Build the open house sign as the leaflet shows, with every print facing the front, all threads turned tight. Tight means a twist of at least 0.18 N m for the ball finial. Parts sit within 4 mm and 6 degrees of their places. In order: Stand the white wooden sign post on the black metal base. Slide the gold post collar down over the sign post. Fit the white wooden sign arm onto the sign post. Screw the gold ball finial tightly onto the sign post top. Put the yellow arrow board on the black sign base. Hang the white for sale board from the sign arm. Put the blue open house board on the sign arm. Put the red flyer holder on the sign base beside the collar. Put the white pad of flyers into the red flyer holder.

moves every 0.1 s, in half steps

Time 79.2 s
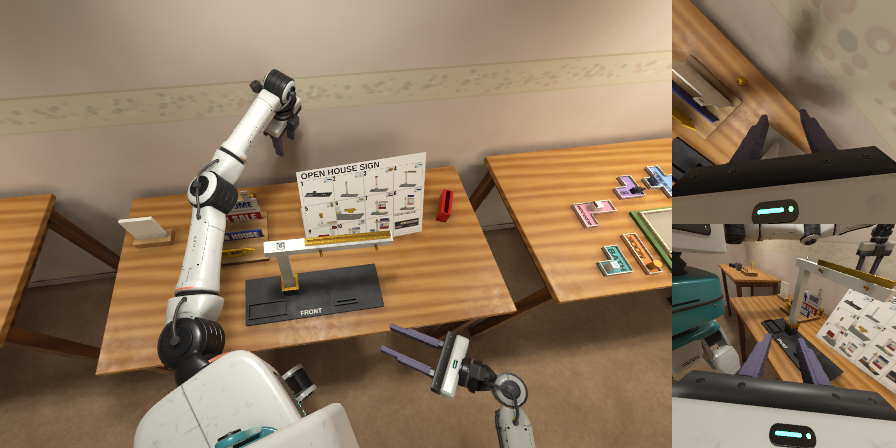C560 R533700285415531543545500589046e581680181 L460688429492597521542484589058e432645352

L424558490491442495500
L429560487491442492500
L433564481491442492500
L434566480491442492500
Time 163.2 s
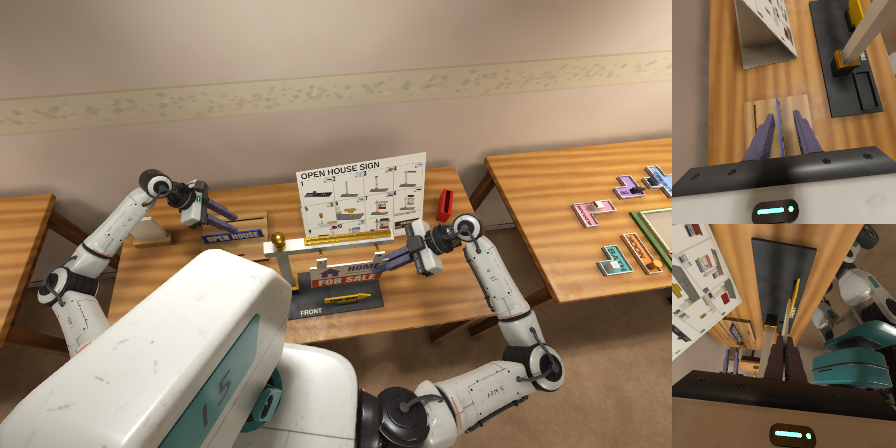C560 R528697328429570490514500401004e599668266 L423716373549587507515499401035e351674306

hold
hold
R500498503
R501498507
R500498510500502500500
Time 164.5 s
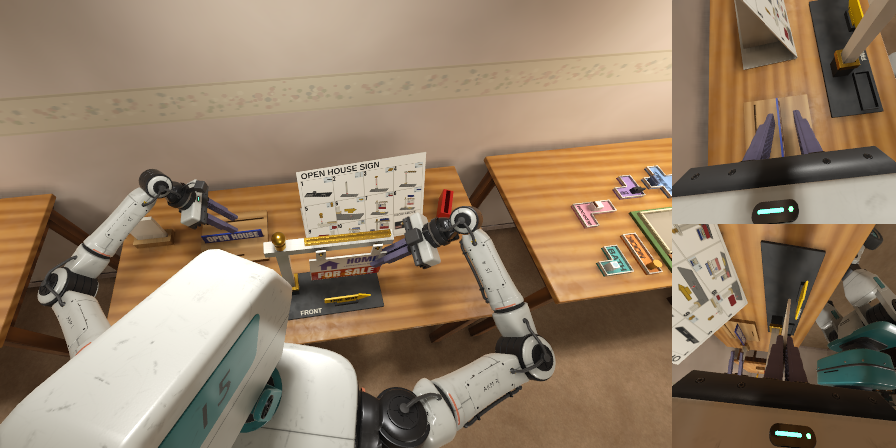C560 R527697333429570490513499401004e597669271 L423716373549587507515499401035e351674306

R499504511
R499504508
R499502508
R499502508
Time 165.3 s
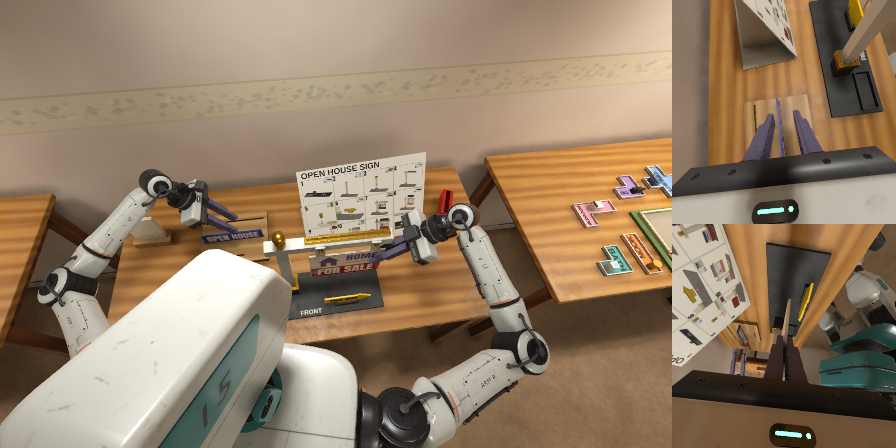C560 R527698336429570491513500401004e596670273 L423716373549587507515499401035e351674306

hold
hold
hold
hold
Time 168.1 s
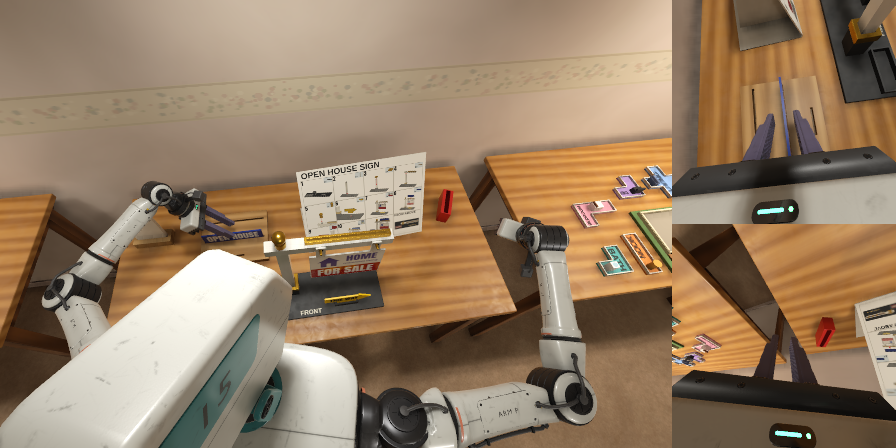C560 R631705362524582551410499544021e603661254 L416731376550587507514499401035e351679304

R554552514500548497500
R542542508500538497500
R529530505500528497500
R518520504500518497500
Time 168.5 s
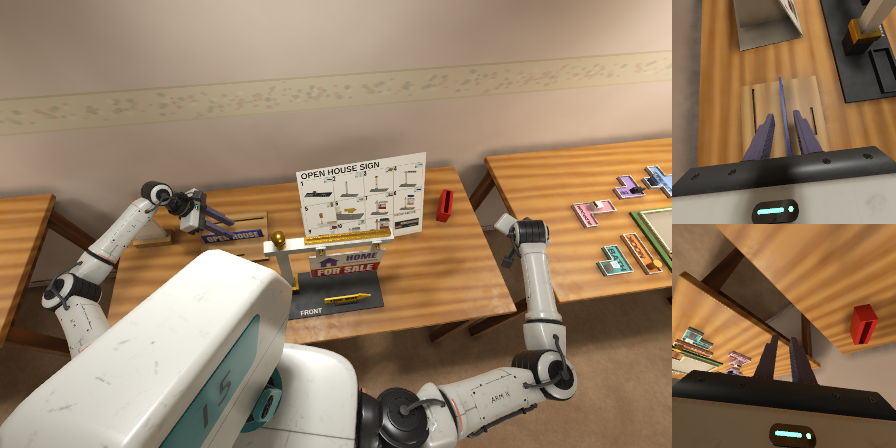C560 R641714365540582542427500568021e601665262 L416731376550587507514499401035e351679304

R508510501
R503502500500502500500
hold
hold
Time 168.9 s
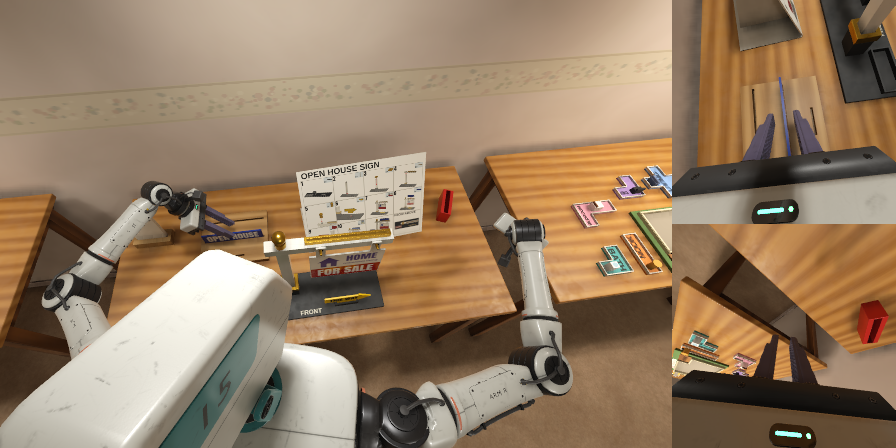C560 R642715365541581541430500571021e601665264 L416731376550586507514499401035e351679304

R500500500 L500514500
L502528499
L502540499
L500544500
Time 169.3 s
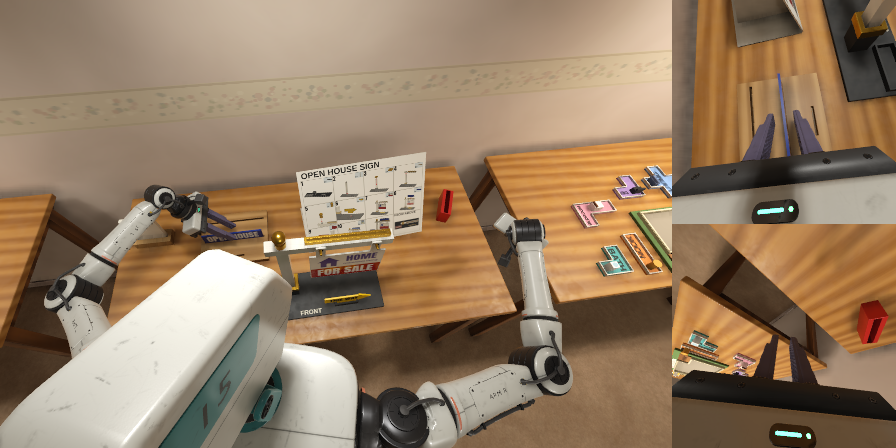C560 R642715365541581541429500571021e601665264 L416736376550586507514499401035e351680303

L500536500
L500524500
L500512500
hold
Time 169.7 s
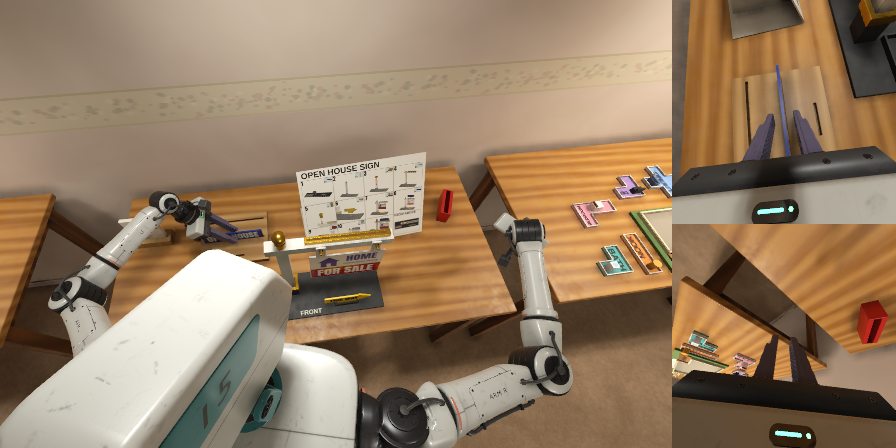C560 R642715365541581541429500571021e601665264 L416742376550586507514499401035e352682303

hold
hold
L500500500500500500465
hold
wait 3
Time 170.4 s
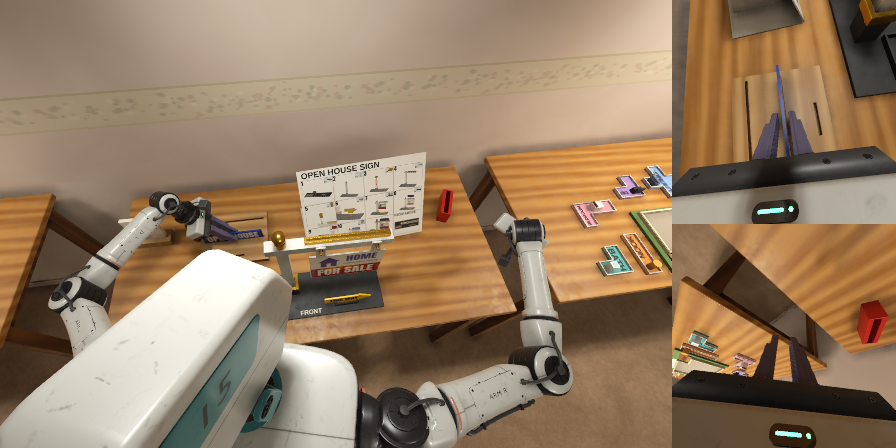C560 R642715365541581541429500571021e601665264 L416742376550586507514499401004e352682303

hold
hold
hold
L500494500
L500486500
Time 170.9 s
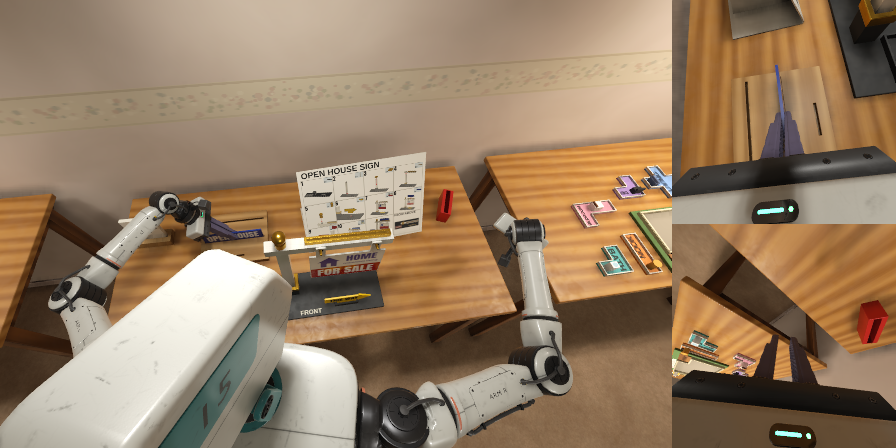C560 R642715365541581541429500571021e601665264 L416741376550586507514499401004e352682303

L500472500
L500458500
L504446499500502500500
L510442497497504500500
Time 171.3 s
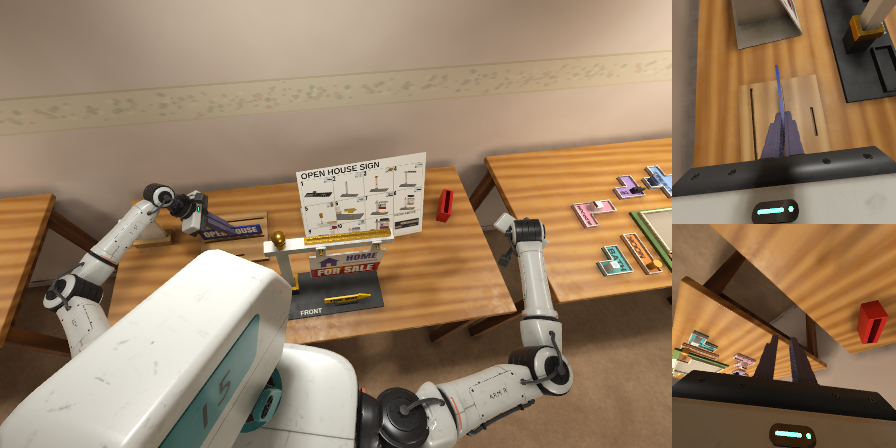C560 R642715365541581541429500571021e601665264 L417730376550587506513499401004e351678304

L516446498
L516458498498504501500
L513474497498504501500
L506488498
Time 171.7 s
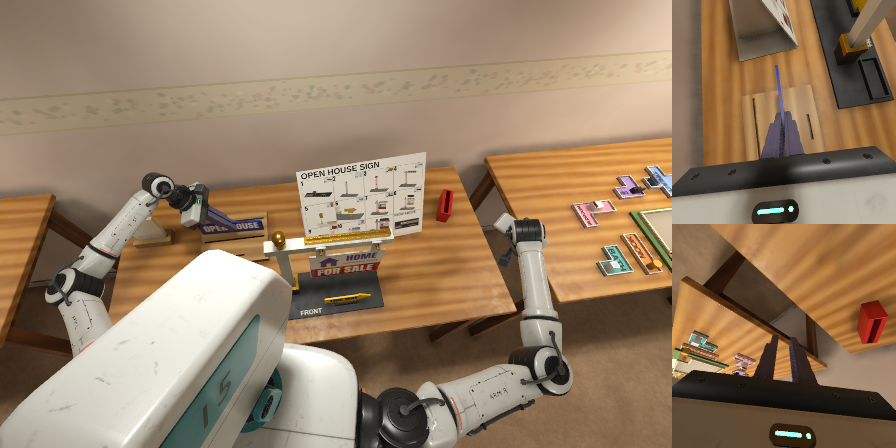C560 R642715365541581541429500571021e601665264 L420724375549587504511498401004e353677306

L500498500
hold
hold
L512490496498504501500
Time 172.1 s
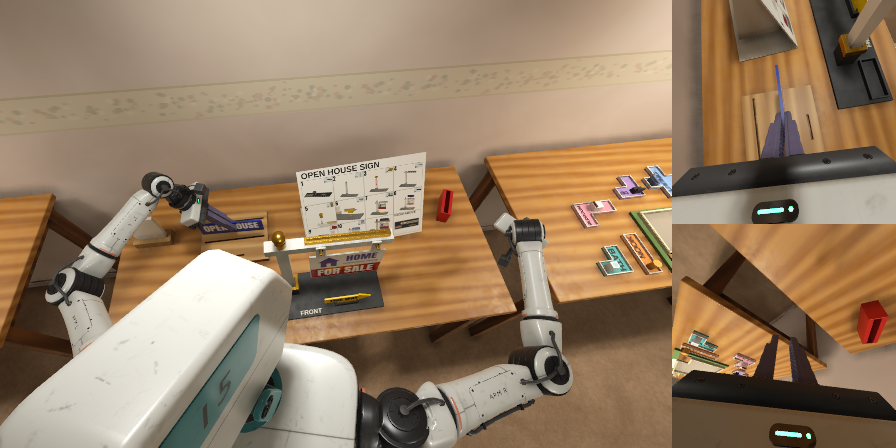C560 R642715365541581541429500571021e601665264 L420723375549587503510497401004e353676307

L526478488497510500500
L542464483497514500500
L554452478496518501500
L568436473494518499500
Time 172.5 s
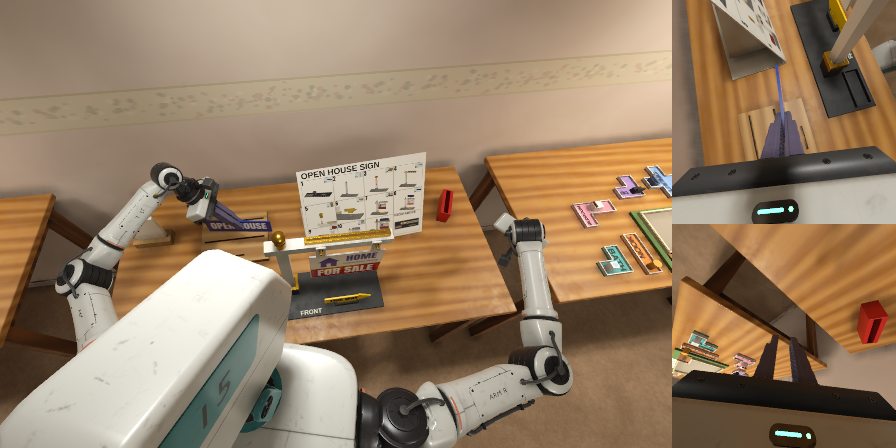C560 R642715365541581541429501571021e601665264 L430715371549587495499495400004e357675312

L580424469495516496500
L584416468496512495500
L585412470499508496500
L586410471499504493500
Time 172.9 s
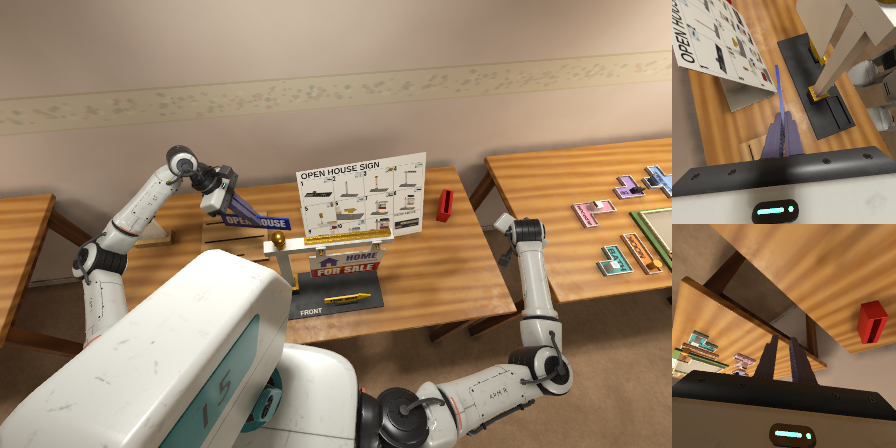C560 R642715365541581541429501571021e601665264 L448696365551585490491493401004e366670320

L586410471501500492500
L585410472503496490500
L583408474503494490500
L585408472503492490500
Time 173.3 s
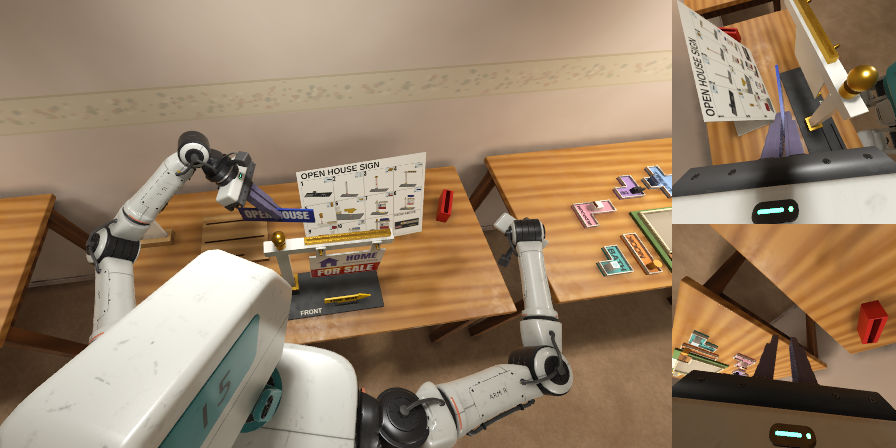C560 R642715365541581541429501571021e601665264 L467676359556582493494495400004e376663326

L585410472504490492500
L586414471502490493500
L588418467504492495500
L590426463503490498500
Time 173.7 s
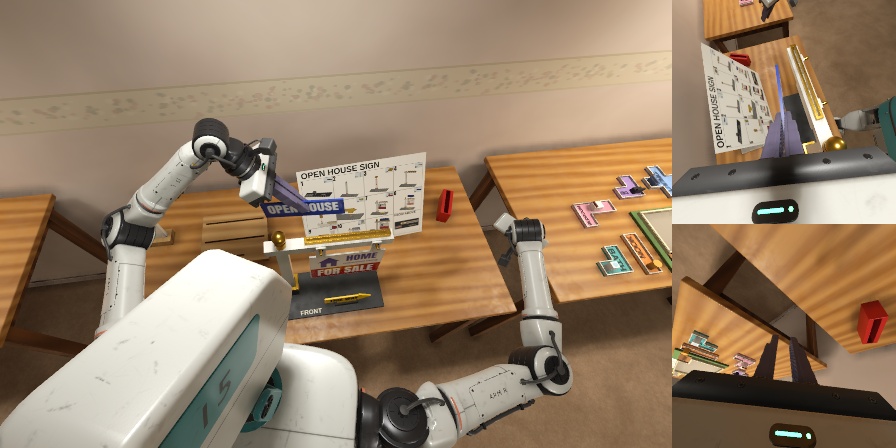C560 R642715365541581541429501571021e601665264 L486658352560580499501498400004e388652331

L592434459502488503500
L588452457502488509500
L581472455501490512500
L568492460500490513500
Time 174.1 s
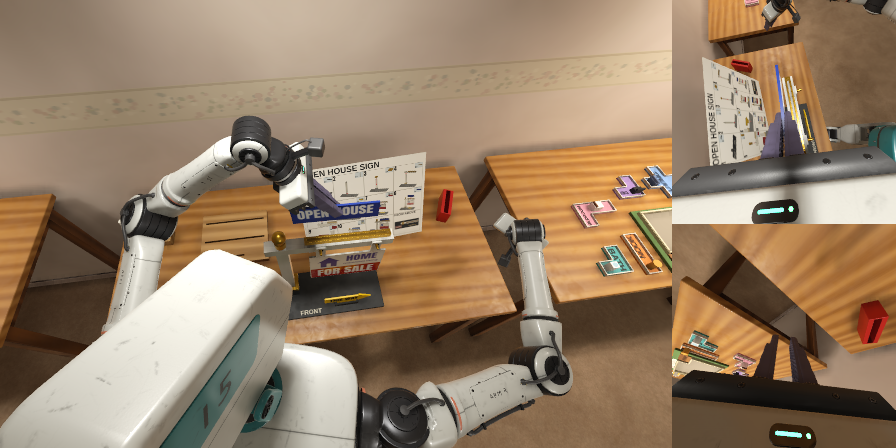C560 R642715365541581541429501571021e601665264 L504649343553585504510499400004e406638331

L553506467500492513500
L534522479499496508500
L517534489500498503500
L505534496
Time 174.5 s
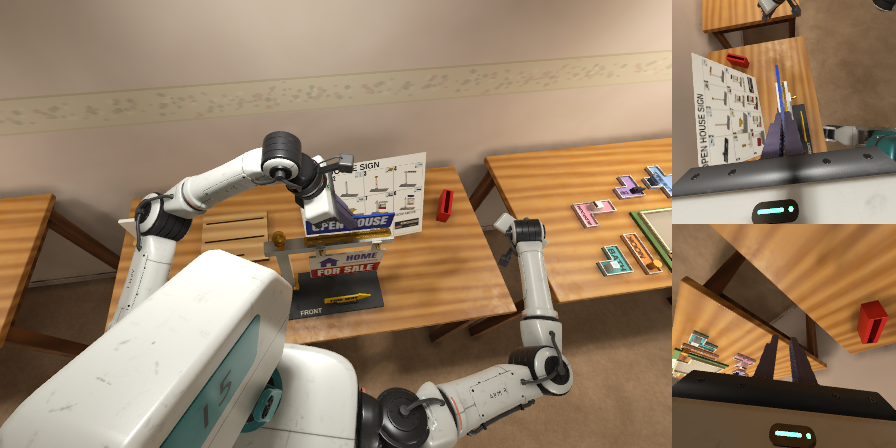C560 R642715365541581541429500571021e601665264 L511654339548587506513499401004e415635330

L499528498
L499516498
L500506500
hold
hold
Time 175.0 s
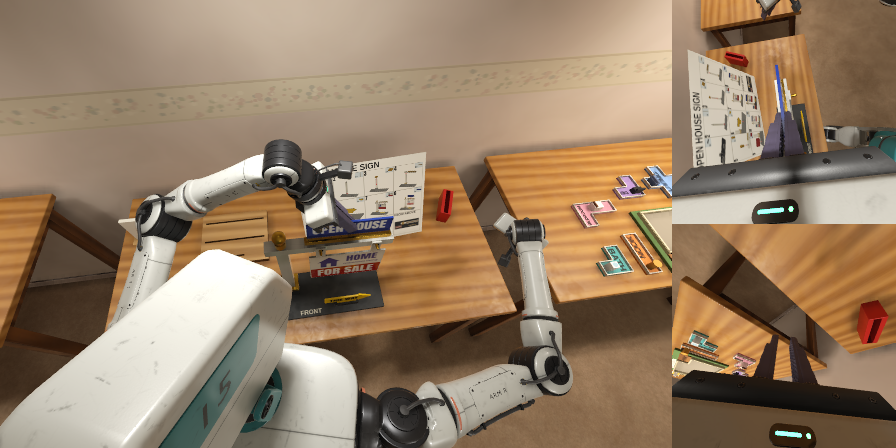C560 R642715365541581541429500571021e601665264 L511657338549587506513499401004e414637331

hold
L500502500
L497506500
L496510501
L498510501
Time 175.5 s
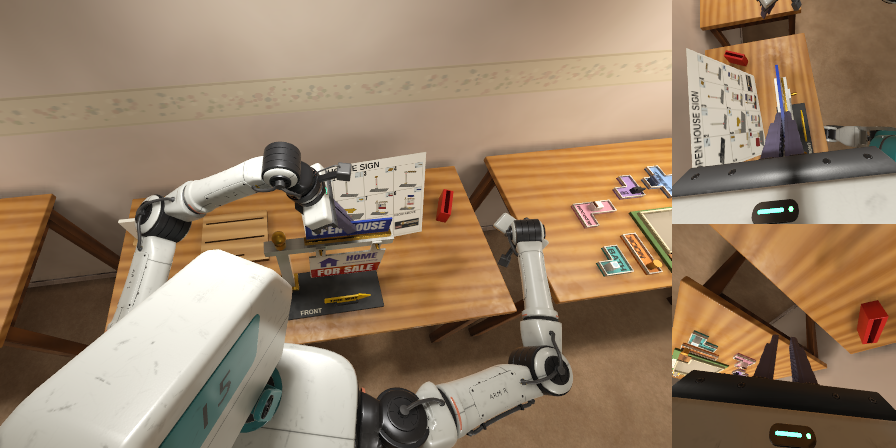C560 R642715365541581541429500571021e601665264 L510659339549587506513499401004e413638331

L500510500
L500510500
L500510500
L500512500
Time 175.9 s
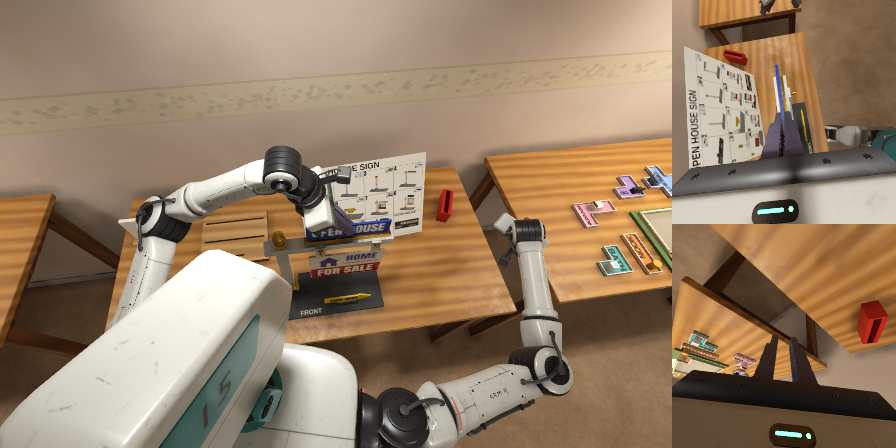C560 R642715365541581541429500571021e601665264 L511661338549587506513499401004e413640332

L500510500
L500510500
L500508500
hold
hold
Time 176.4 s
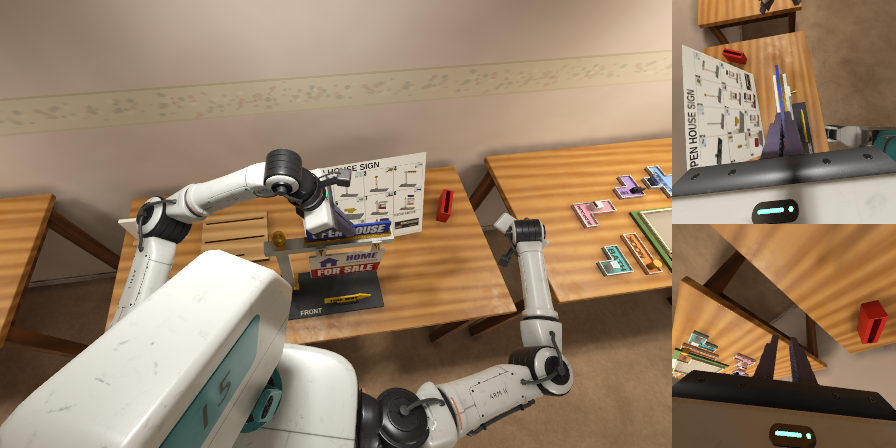C560 R642715365541581541429500571021e601665264 L511663338549587506513499401004e412641332

L500500500
hold
hold
hold
L500500500500500500517
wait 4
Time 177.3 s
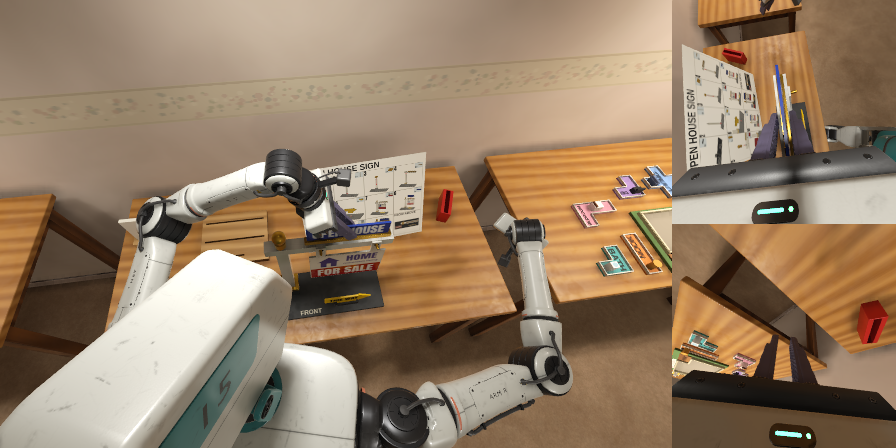C560 R642715365541581541429500571021e601665264 L511663338549587506513499401021e412641332

hold
hold
hold
L500488500
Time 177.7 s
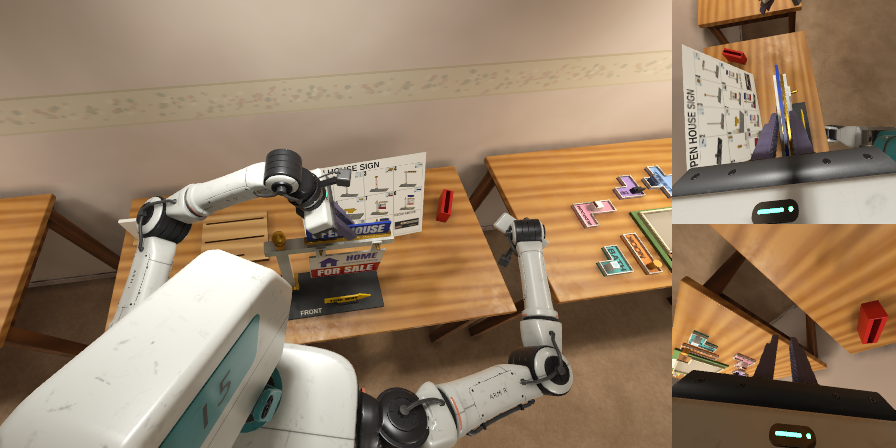C560 R642715365541581541429500571021e601665264 L511662338548587506513499401021e412641332

L500472500
L500454500
L500440500
L497436500
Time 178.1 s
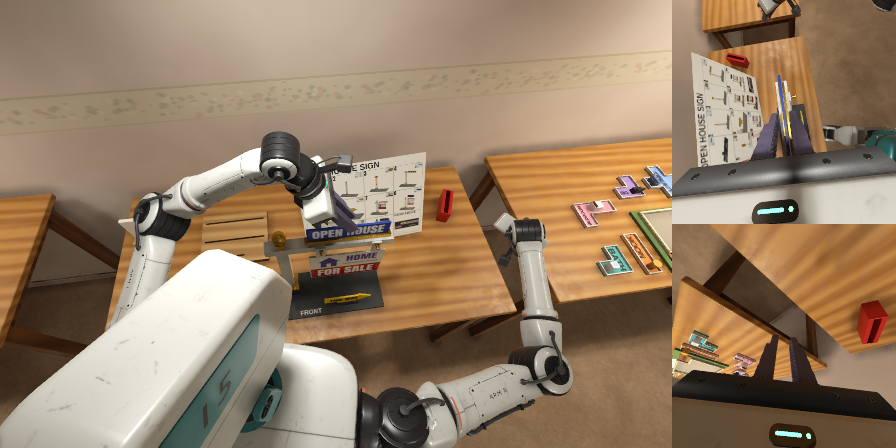C560 R642715365541581541429500571021e601665264 L510650339549587506513499401021e415633330

L496438498500498497500
L489444493501496494500
L483452491501496492500
L481466492501496492500
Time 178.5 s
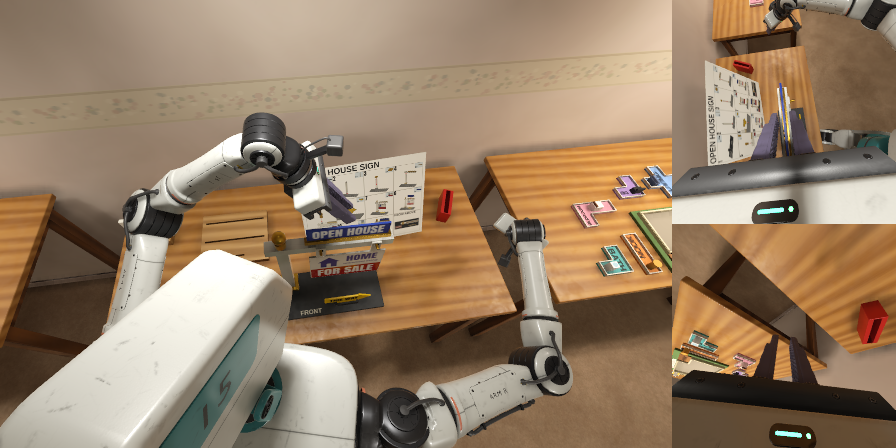C560 R642715365541581541429500571021e601665264 L508640337552585507515499401021e414629328

L487478493502498493500
L495488496500498497500
hold
L500500500
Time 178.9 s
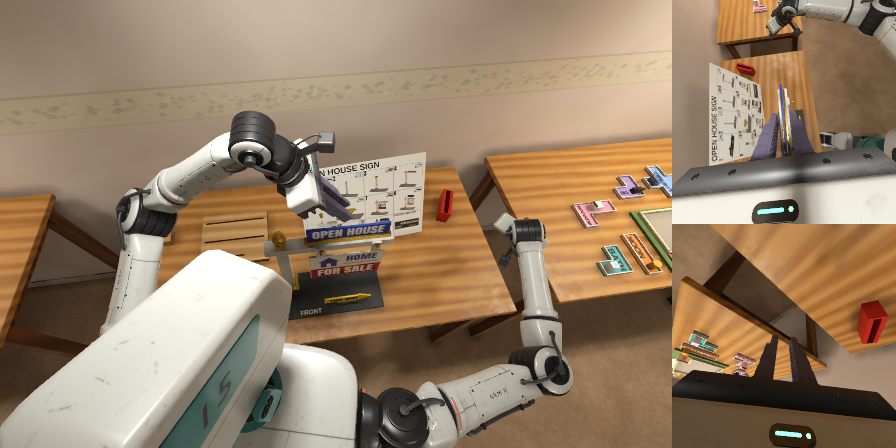C560 R642715365541581541429500571021e601665264 L507638336554584508517499401021e411628328

hold
B500500501
B500500510
B500500527
R497500502 B500500545
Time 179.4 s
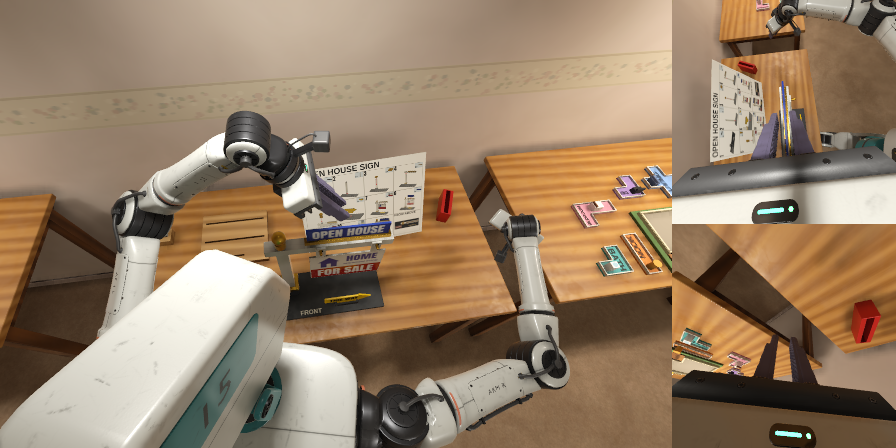C560 R635715374539581543426500567021e598665274 L501638338553584511522499402021e405628324

R495500504 L497500502 B500500556
R497500502 B500500560
L497500500 B500500556
L499500498 B500500545
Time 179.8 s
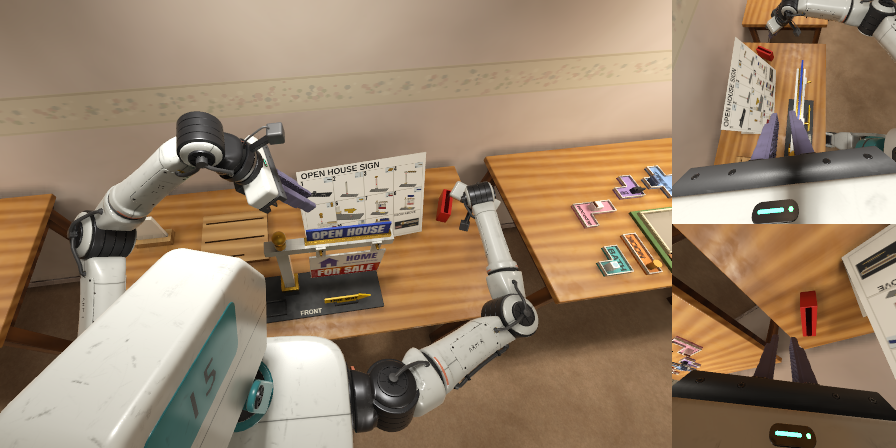C560 R611715399532582548416501555021e592665291 L484638343551584519537499407021e393628315

B500500529
R503500498 L504500499
R505500496
hold
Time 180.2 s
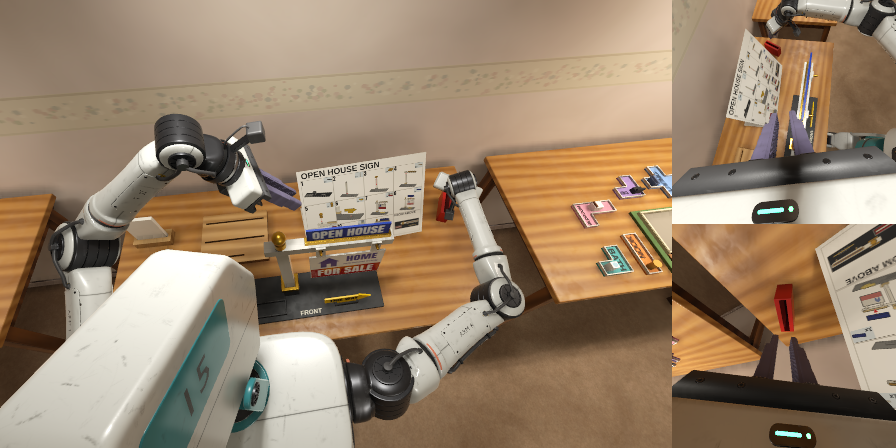C560 R603715406530581550414501550021e589665298 L479638343550584522542499409021e389628311

hold
hold
R496506488497494500540
R493514475496486501500
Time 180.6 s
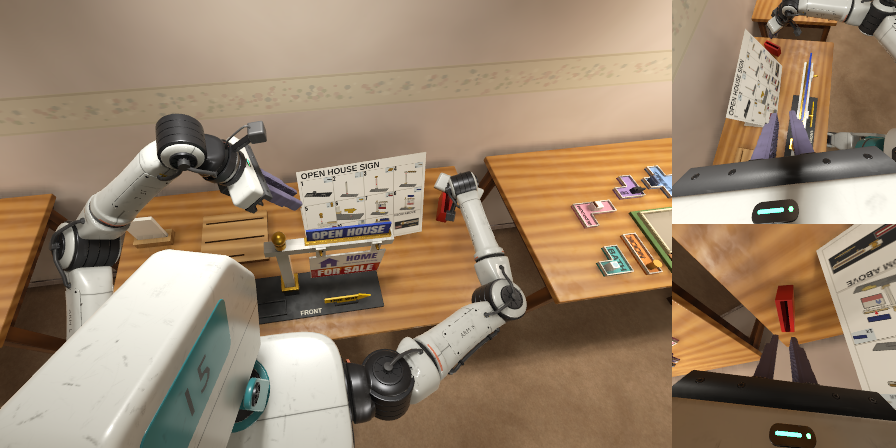C560 R603716405529582550413501549021e590665296 L479638344550584522541499409021e389628311

R492526461492480503500
R492538453490476503500
R498550461491476505500
R504556476492480506500
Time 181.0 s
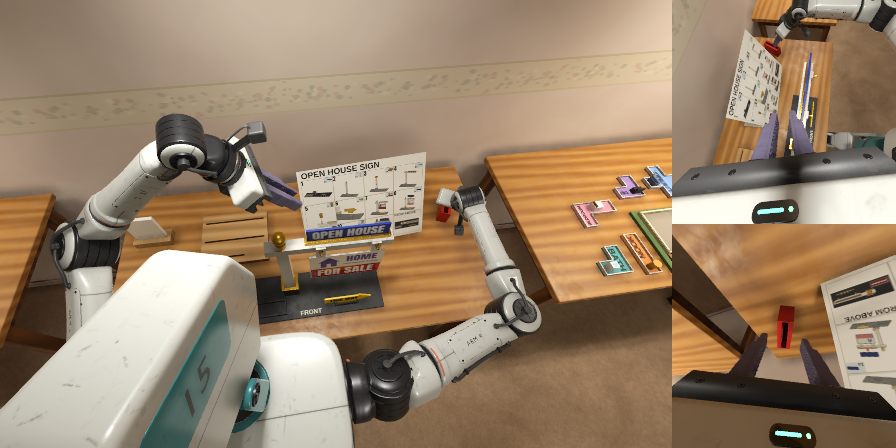C560 R602725396518586548405501532061e594664288 L479638343550584522541499409021e389628311

R509556498496488505500
R509550515
R506538518
R503522513
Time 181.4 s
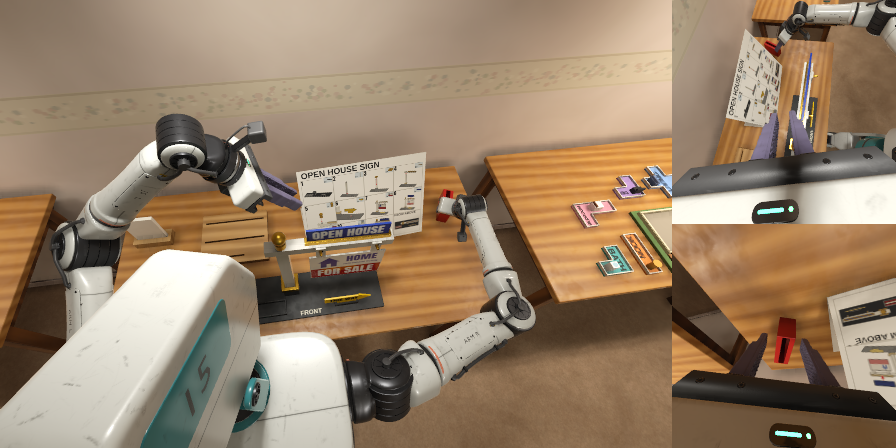C560 R604734398514587548404500528061e592667291 L479638344550584522542499409021e389628311

R502510506
hold
hold
hold
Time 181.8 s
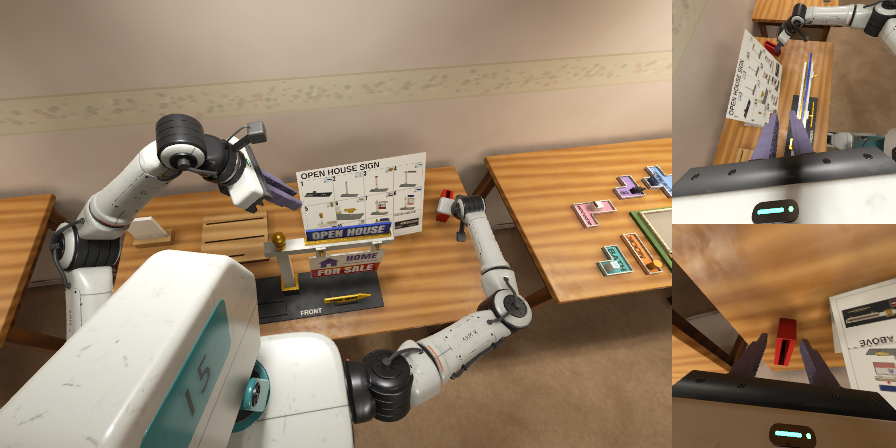C560 R604736398514586548404500529061e592668291 L479638343550584522541499409021e389628311

R502510506
R503522513
R506536521499498498500
R507544525
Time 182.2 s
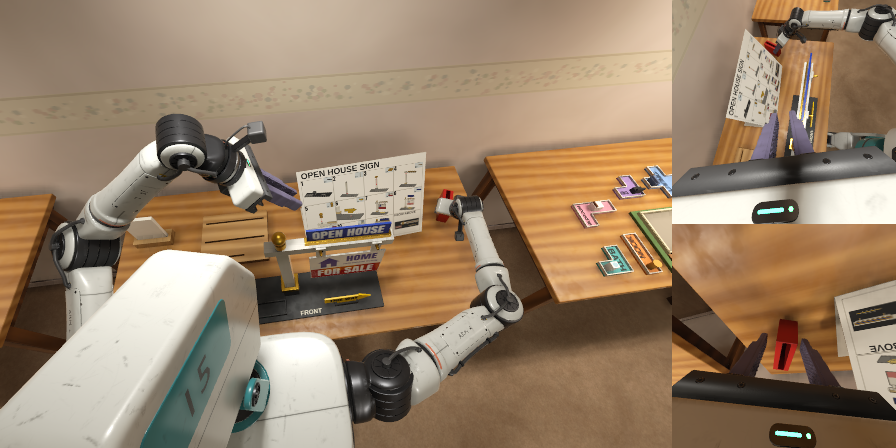C560 R605741402514587548404501528061e590670295 L479638343550584522542499409021e389628311

R507546525500500500500
R507540522
R505530516
R503518510
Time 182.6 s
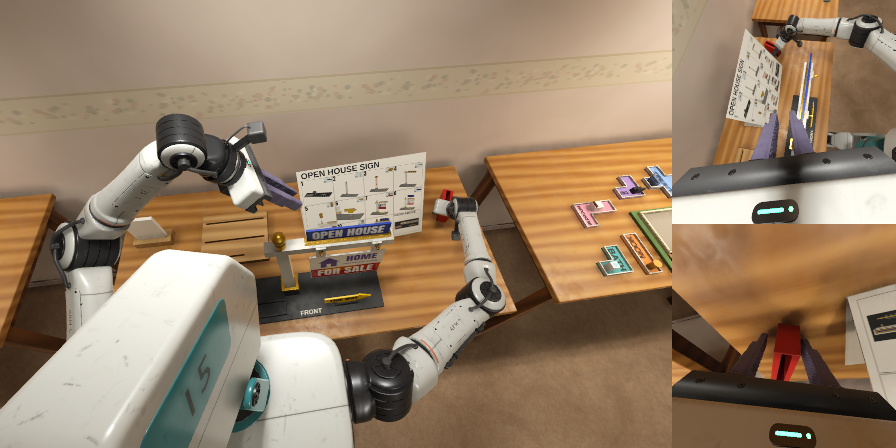C560 R606749406514587548404500528061e584675301 L479638343550584522542499409021e389628311

R504508505
R501502502
hold
hold
hold
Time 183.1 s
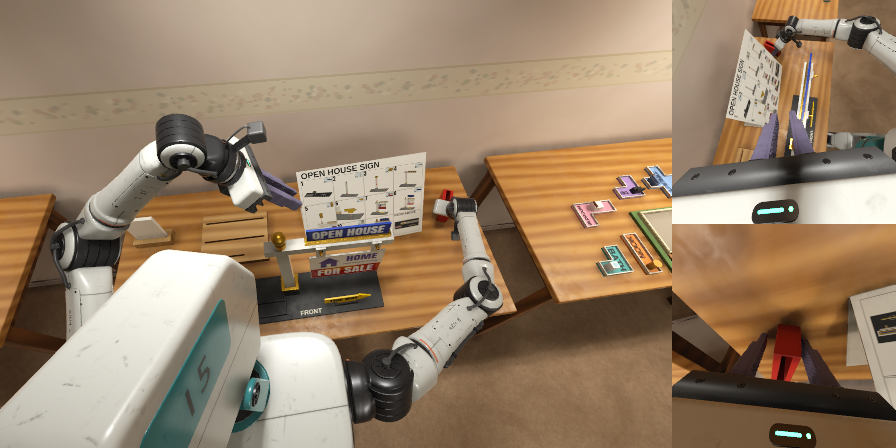C560 R606750407514587548404500528061e583676302 L479638343550584522541499409021e389628311

R500500500500500500470
hold
hold
hold
hold
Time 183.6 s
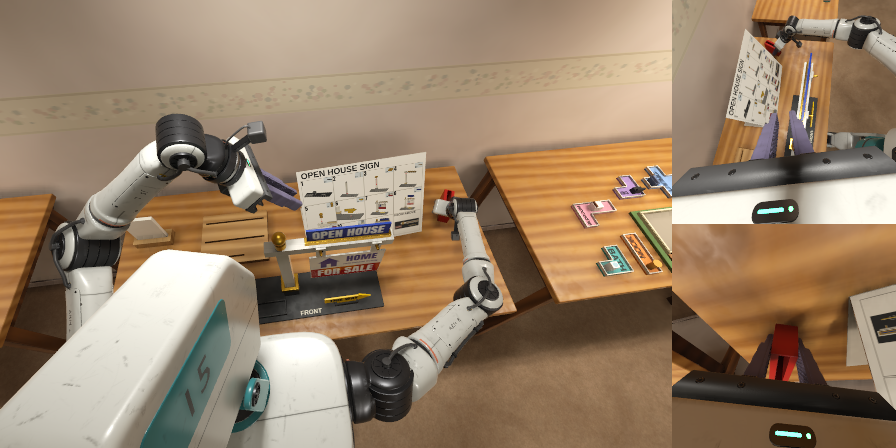C560 R606750407514587548404500528038e583676302 L479638343550584522541499409021e389628311

hold
R500496500500500500492
R500486500
R500472500
R499460498500498500500
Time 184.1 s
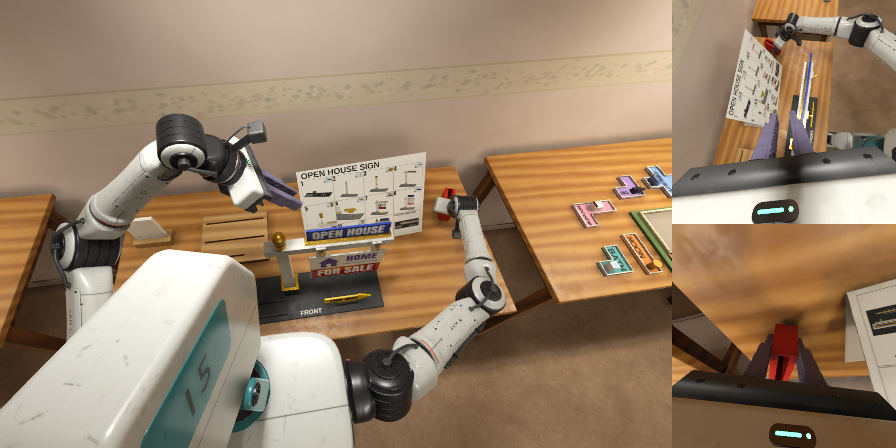C560 R606746406514587548404501528038e584675301 L479638343550584522541499409021e389628311

R498448494499496498500
R497442490500494497500
R494446489500492497500
R494456489499494498500
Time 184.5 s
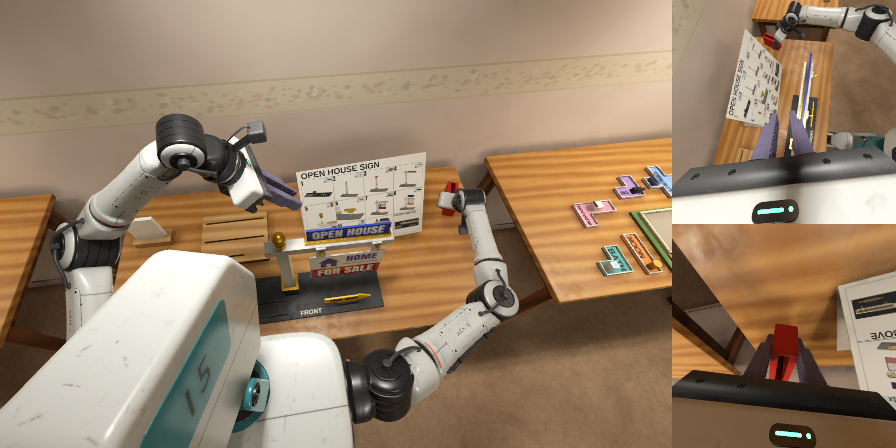C560 R605734404514587548403502523038e588670298 L479638343550584522541499409021e389628311

R495472494499496498500
R498488497500498500500
hold
R500500500
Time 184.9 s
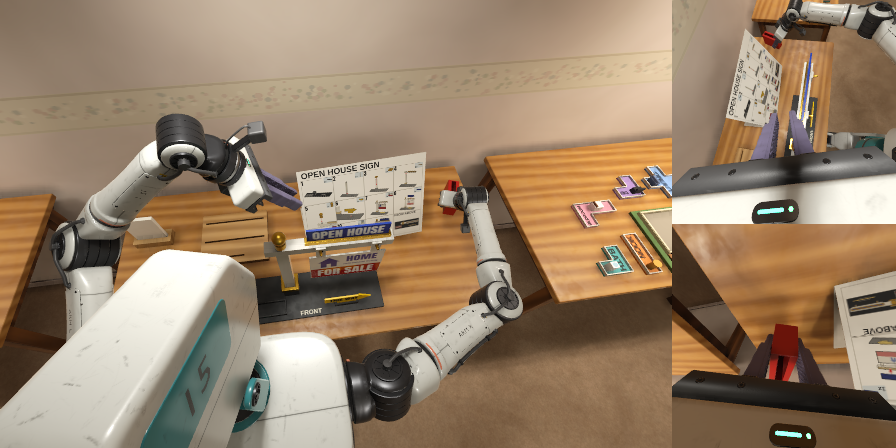C560 R605732404513587548403503522038e589669296 L479638343550584522541499409021e389628311

hold
R498492497500498500500 L504498505500500500535
R495476491500496500500 L509496518500502497500
R493456481499492498500 L516496533502506499500
R487438470496488498500 L522500548501512502500
